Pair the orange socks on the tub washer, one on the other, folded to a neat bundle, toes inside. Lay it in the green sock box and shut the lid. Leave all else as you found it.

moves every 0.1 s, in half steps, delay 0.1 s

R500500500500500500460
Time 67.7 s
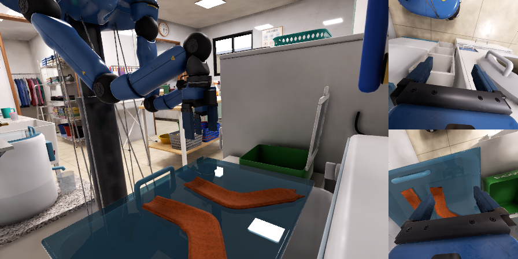C513 R499538395500600500566500575094e427502421 L506559489500600500566500575094e439525525

R493500499499506498460
R484502499500514496460
R468506499500528491500
R451510496499542489460
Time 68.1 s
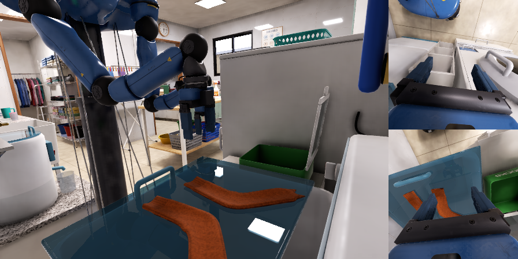C513 R494539394505600499577497564061e423505422 L506560489500600500566500575094e439525525

R435514493501558488473
R422516493502570487500
R415518493503578489500
R410518493504580491500
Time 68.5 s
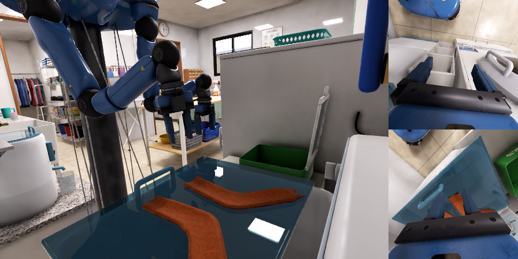C513 R477543393513599496598488515042e406516426 L506560489500600500566500575094e439525525

R410518493505582493500
R410518493506582495500
R413518493505580497500
R415518493506578499500
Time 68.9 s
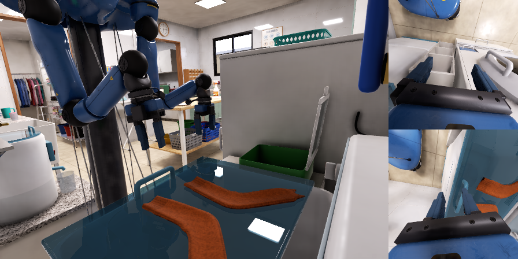C513 R460546391513599493591485462042e389522432 L506560489500600500566500575094e439525525

R422518493506572499500
R436514495504560498500
R453510495501544497500
R467506497501530497500
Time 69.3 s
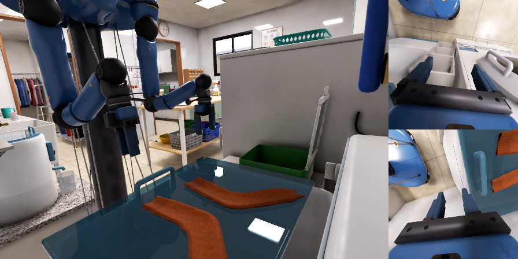C513 R445549390512599490564485425042e378524437 L506559489500600500566500575094e439525525

R481504499500516500500
R495502498500506500500
R500500500
hold
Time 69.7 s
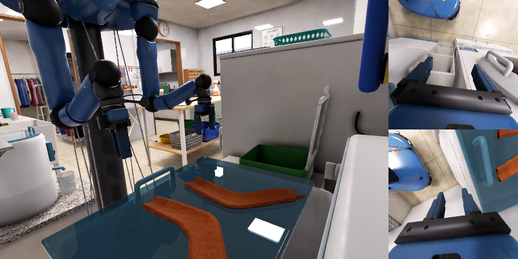C513 R443550390511599489558485420042e377524438 L506560489500600500566500575094e439525525

hold
R500494500 L500494500
R500484500e502484499 L500482500e500484500
R500468500e500466500 L500468500e498466501
R500456500e502456499 L500456500e500458500
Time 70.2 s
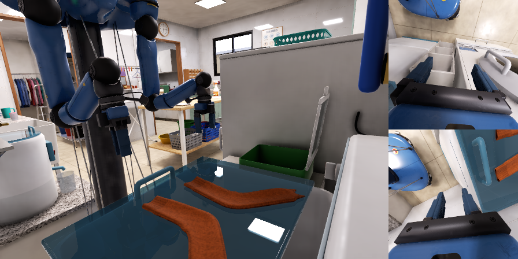C513 R443544390511599489558485420042e377521438 L506554489500600500566500575094e439521525

R500448500e505458497 L498448501e502458499
R500450500e505458497 L498450501e502460499
R500458500e502460499 L500458500e500460500
R500462500e500460500 L500462500e500460500
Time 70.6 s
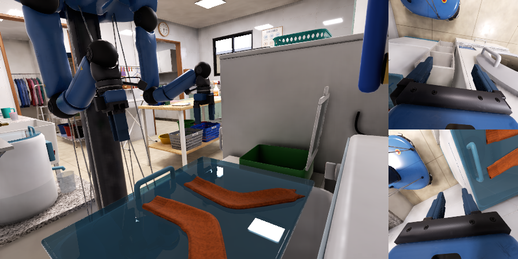C513 R443535390511599489558485420042e377512438 L506545489500600500566500575094e440512525

R500462500e500460500 L500462500e500460500
R500460500e500460500 L500460500e500460500
R498460501e500460500 L500460500e500460500
R498464501e498460501 L500464500e498460501
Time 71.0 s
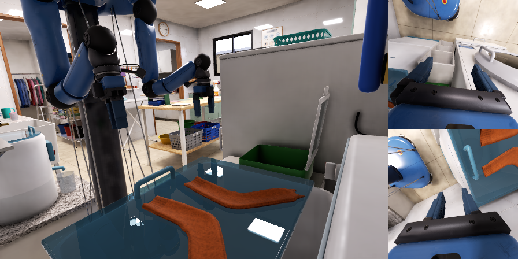C513 R443525390511599489558485420042e377503438 L506535489500600500566500575094e440503525

R500476500e495462503 L500476500e495462503
R500490500 L500490500
hold
hold
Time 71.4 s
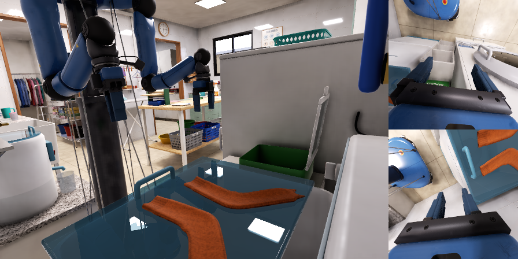C513 R443524390511599489558485420042e377498438 L506533489500600500566500575094e439498525

hold
hold
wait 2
B498499500
B497499501
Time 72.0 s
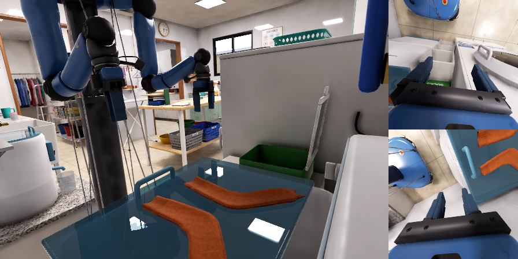C513 R443523390511599489558485420042e376498438 L506533489500600500566500575094e439498525

B496499501
B495498501
B494498501
B493498501
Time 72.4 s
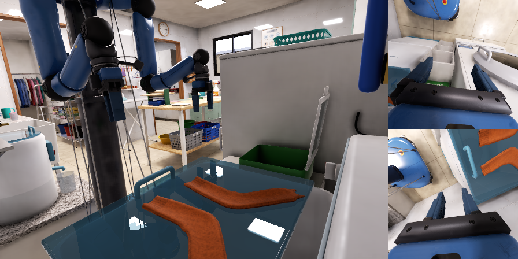C513 R441523391511599489559485420042e375498439 L504533490500600500565500576094e437498526

B492497501
B492496501
B492497501
B491497502
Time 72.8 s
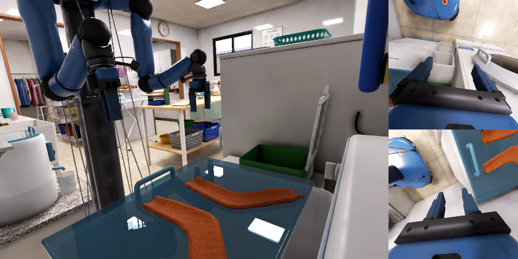C513 R438523392512599489559485421042e371498440 L500533492500600500565500576094e433498528

B490497502
B490496502
B490497501
B490497501
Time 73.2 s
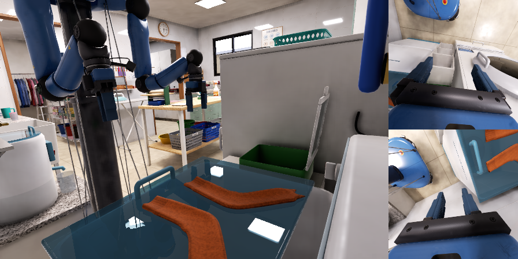C513 R435523394512599490559485421042e367498442 L497533494500600500565500576094e429498530

B491497501
B491496502
L500500500 B491496502
B492497502
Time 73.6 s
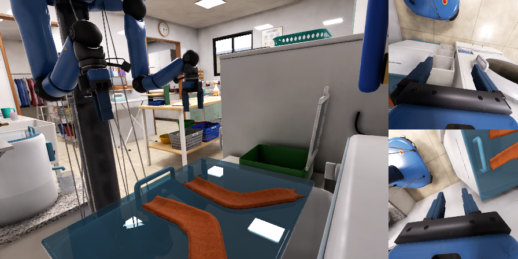C513 R431523396512599490560485421042e363498444 L492533496500600500564500576094e424498531

B493498501
B493498501
B494498501
B495498501
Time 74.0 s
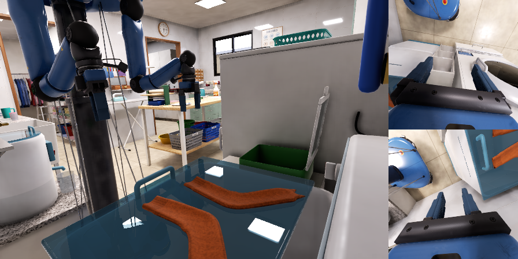C513 R428523398512599490560485421042e361498445 L489533498500600500564500577094e421498533

B496498500
B497499500
hold
hold
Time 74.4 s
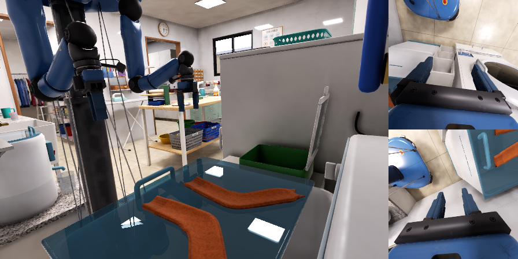C513 R426523398512599490560485422042e359498445 L488533499500600500564500577094e420498533

hold
hold
hold
hold
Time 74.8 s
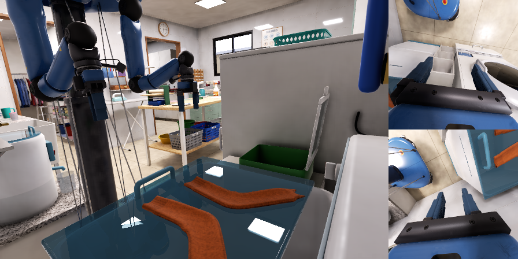C513 R427523398512599490560485422042e359498445 L488533499500600500564500577094e420498533

hold
hold
hold
hold
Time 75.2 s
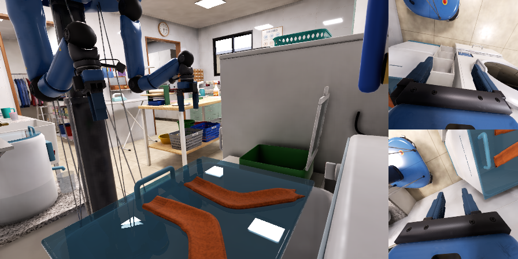C513 R427523398512599490560485422042e359498445 L488533499500600500564500577094e420498533

hold
hold
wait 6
R513508489
R528516475501500502500
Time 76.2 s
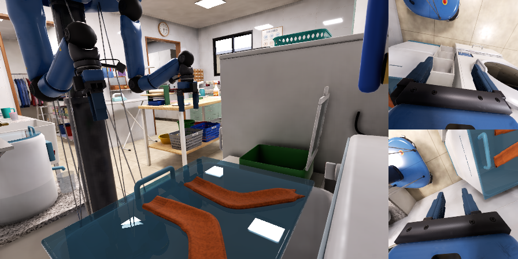C513 R429525396512599490560485422042e360498445 L488533499500600500564500577094e420498533

R544526458
R558536447502498504500
R568542439502498504500
R571542436502500504500
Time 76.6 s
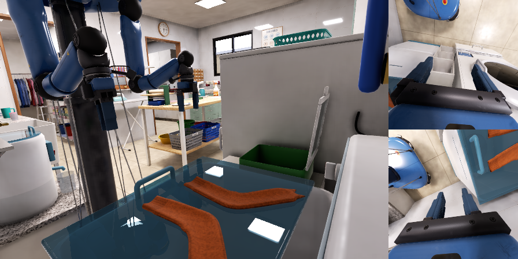C513 R442533385509599492561488422042e372495436 L488533499500600500564500577094e420498533

R569542437
R569540437501498502500
R569542437501498502500
R569540437501498502500
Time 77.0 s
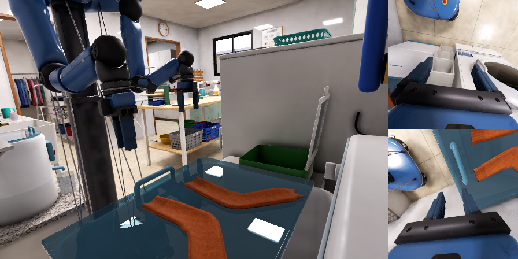C513 R457543371506600493562491422042e387488424 L488533499500600500564500577094e420498533

R564536444501498502500
R557532449501500502500
R546528457501500502500
R535520467
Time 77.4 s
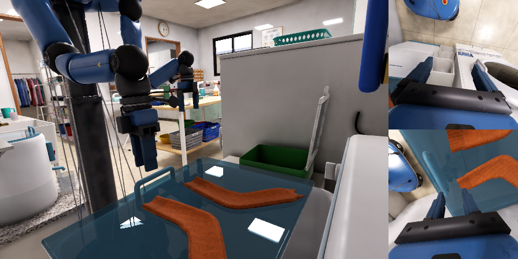C513 R468550360504600495563493422042e403474412 L488533498500600500564500577094e420498533

R522512480
R509504491
hold
hold
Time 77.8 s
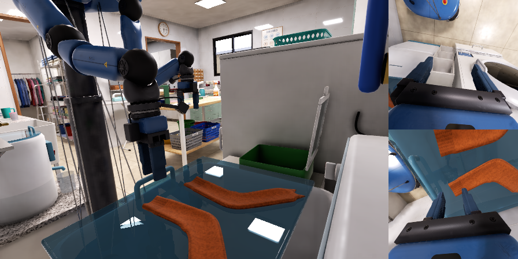C513 R470551358504600494563493422042e407468408 L488533499500600500564500577094e420498533

hold
R497510490499500498500
R496524482498500496500
R495542480493500490500
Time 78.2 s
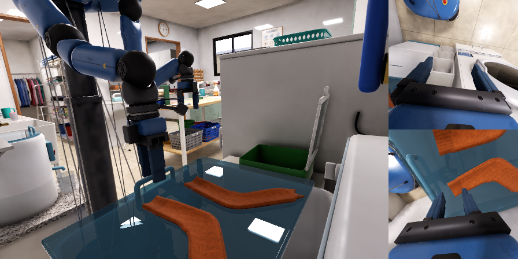C513 R470553356506600494562491422042e408467406 L488533499500600500564500577094e420498533

R496556484488498486500
R496558491486498485500
R498550496485500483500
R500540500488502484500
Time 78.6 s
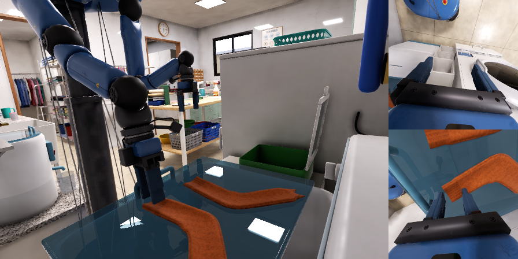C513 R469565354518597483561475424042e404470408 L488533499500600500564500577094e420498533

R501530502490500489500
R500532500495500494500
hold
hold
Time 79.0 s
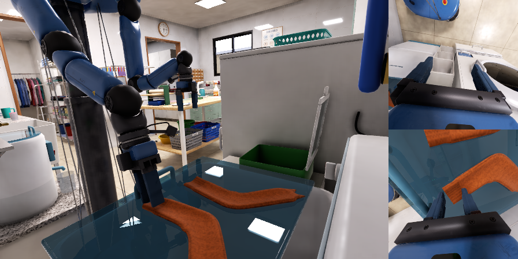C513 R469565354521595479560470425041e403472409 L487533500500600499564500577094e420498533

hold
R500522500 L494502487500500500463
R500508500 L479502481
R502486499506500504500 L463500476
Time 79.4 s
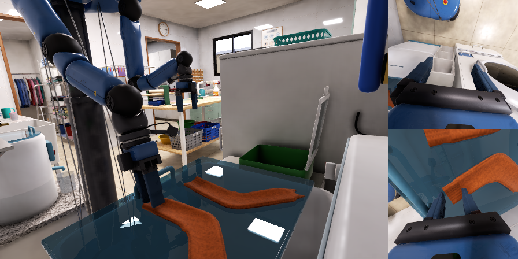C513 R469565354520596481560473425041e401475411 L484533497500600500564500577093e418498534

R503462501512500512500 L446498473
R501442502514500515500 L440500474
R497440504512500516500 L442500477
R499450503510500511500 L454500483
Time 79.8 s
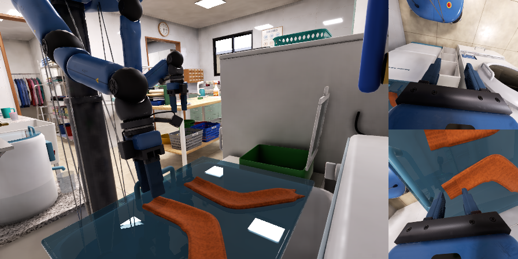C513 R469554354509599491562487423042e405470407 L472533491501600500564500577057e413498540

R500468500506500508500 L470500488
R499486498 L486500494500500500500
hold
hold
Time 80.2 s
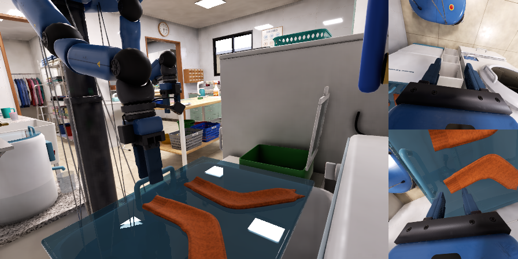C513 R469551354506600493563490423042e406468406 L469533490501600500564500577057e412497542

L500500500
hold
hold
R499500503 B501500500
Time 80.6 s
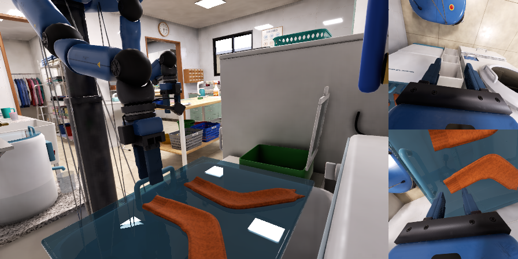C513 R469551354506600493563490423042e406468406 L469533490501600500564500577057e412497542

R496500504 B503500500
R494502505 B504499500
R494502505 B505499500
R493502508 B505499500
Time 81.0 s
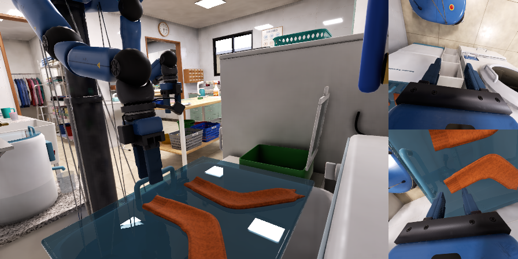C513 R469551354506600492563490423042e406470407 L470533489501600500564500577057e413497541

R491500509 B506499500
R490500512 B507499501
R488498512 B508499501
R487500513 B509499500
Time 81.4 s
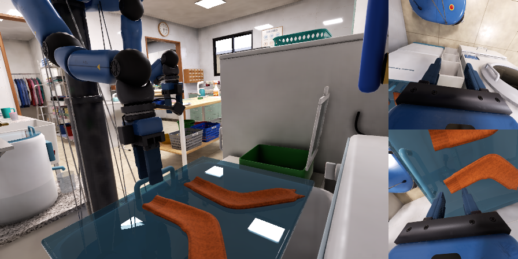C513 R469551354507599492563490423042e405474407 L472533486501600500564500577057e415497538

R485502514 B510499500
R484502517 B511498500
R484500517 B512498501
R482500518 B512498501
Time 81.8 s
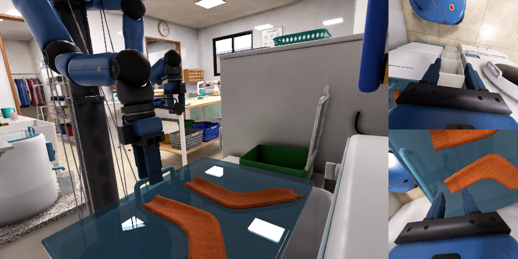C513 R469551354507599492563490423042e403479408 L475533483501600500564500577057e418497535

R483500520 B513498500
R481500520 B513498500
R481500520 B514498501
R477500522 B515498501
